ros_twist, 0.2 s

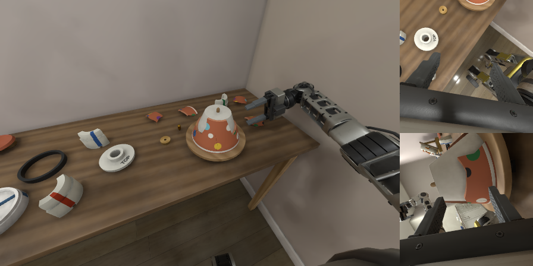R 505 -273 119, -7 95 -31, 2 -31 -95, 68. L 255 221 405, 31 -44 -85, -82 -57 0, 79. Base. Head -10 44. Camera 121 -14 433, 71 -13 -69, -17 -98 0

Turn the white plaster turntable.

right_twist: {linear: {x: 0.037, y: -0.006, z: 0.043}, angular: {x: -0.15, y: 0.03, z: 0.00}}
right_gripper: {position: 0.068}
left_twist: {linear: {x: 0.000, y: 0.000, z: 0.000}, angular: {x: 0.00, y: 0.00, z: 0.00}}
left_gripper: {position: 0.079}
cmd_vel: {linear: {x: 0.000, y: 0.000}, angular: {z: 0.00}}
head: {pan: 0.00, tilt: 0.00}
